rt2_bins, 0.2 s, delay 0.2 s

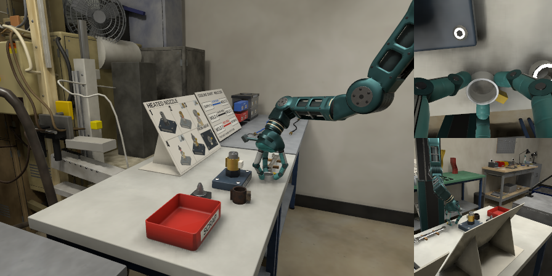R 505 -1 23, 1 0 -100, -25 -97 0, 36, tips 0 -26 152, 21 12 152, -24 14 152. Base. Camera 46 781 369, 68 -70 -24, -72 -70 0

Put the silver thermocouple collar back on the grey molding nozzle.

0 136 139 154 126 112 151 219 128 129 128 128 128 128 129 128 128 128 128 128
